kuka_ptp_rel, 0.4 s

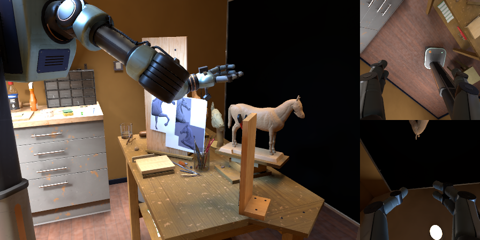R joints -25 62 121 -49 -83 19, 456 -586 1262, 59 -79 20, 77 61 15, 51, tips 0 -34 145, 12 34 146, -12 34 146. L joints 14 125 138 -55 76 -51, 313 325 1319, 0 0 -100, 0 -100 0, 126, tips 0 75 145, 12 -74 147, -12 -74 147. Torso joints 881. Camera -561 -846 1353, 87 42 -25, 43 -90 -1

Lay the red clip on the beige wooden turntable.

R: PTP_REL {A1 8.11, A2 -23.96, A3 -7.53, A4 -18.12, A5 0.02, A6 -5.22}
R: GRIP(36.3)
R: SET_thumb({thumb_x 0.0, thumb_y 3.5, thumb_z -0.3})
R: SET_index({index_x 0.0, index_y -1.4, index_z 0.0})
R: SET_middle({middle_x 0.0, middle_y -1.4, middle_z 0.0})
L: PTP_REL {A1 -0.06, A2 0.25, A3 0.01, A4 0.15, A5 -0.20, A6 -0.10}
